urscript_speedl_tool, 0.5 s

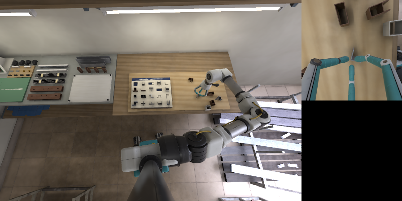R 424 1066 480, 0 100 0, -59 0 -81, 17, tips 0 -15 200, 13 7 199, -13 7 199. Base. Camera 1976, -1 93 36, 100 1 0

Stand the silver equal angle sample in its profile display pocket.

speedl(in_tool([0.000, -0.001, 0.039, 0.00, 0.00, 0.00]), a=5)
rq_move(229)
set_thumb([0.000, 0.000, 0.000])
set_index([0.000, 0.000, 0.000])
set_middle([0.000, 0.000, 0.000])
set_base([0.000, 0.000, 0.000])
